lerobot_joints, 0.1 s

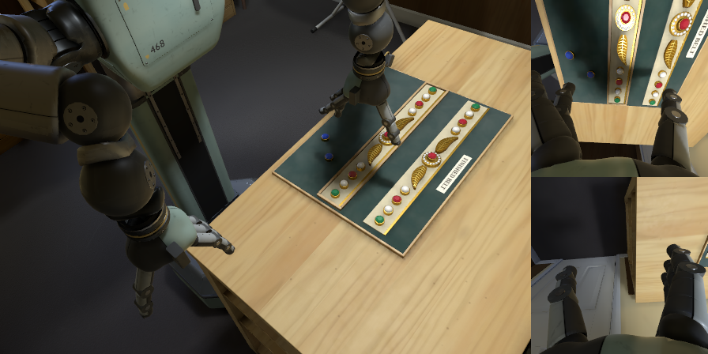R joints -39 135 41 106 -71 29 51, 510 -327 263, 0 0 -100, 0 100 0, 126, tips 0 -75 145, 23 74 147, 0 74 147, -23 74 147. L joints 113 36 -116 112 -72 12 -14, 489 176 154, 0 0 -100, 100 3 0, 126, tips 0 76 145, 23 -103 129, 0 -74 147, -23 -100 132. Torso joints 726. Base. Camera 849 -377 822, -51 36 -78, 71 69 -15
{"right_j1.pos": -39.3, "right_j2.pos": 135.3, "right_j3.pos": 40.5, "right_j4.pos": 106.3, "right_j5.pos": -71.4, "right_j6.pos": 29.5, "right_j7.pos": 51.3, "right_grip.pos": 100, "right_thumb_x.pos": 0.0, "right_thumb_y.pos": -75.3, "right_thumb_z.pos": 145.1, "right_index_x.pos": 23.0, "right_index_y.pos": 73.6, "right_index_z.pos": 146.7, "right_middle_x.pos": 0.0, "right_middle_y.pos": 73.6, "right_middle_z.pos": 146.7, "right_ring_x.pos": -23.0, "right_ring_y.pos": 73.6, "right_ring_z.pos": 146.7, "left_j1.pos": 112.8, "left_j2.pos": 35.6, "left_j3.pos": -116.0, "left_j4.pos": 112.5, "left_j5.pos": -71.9, "left_j6.pos": 12.1, "left_j7.pos": -13.8, "left_grip.pos": 100, "left_thumb_x.pos": 0.0, "left_thumb_y.pos": 76.2, "left_thumb_z.pos": 145.4, "left_index_x.pos": 23.0, "left_index_y.pos": -102.8, "left_index_z.pos": 128.8, "left_middle_x.pos": 0.0, "left_middle_y.pos": -73.7, "left_middle_z.pos": 146.9, "left_ring_x.pos": -23.0, "left_ring_y.pos": -99.7, "left_ring_z.pos": 131.8, "t1.pos": 725.7, "forward.pos": 0.0, "left.pos": 0.0, "turn_left.pos": 0.0}

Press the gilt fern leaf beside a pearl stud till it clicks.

{"done": true}
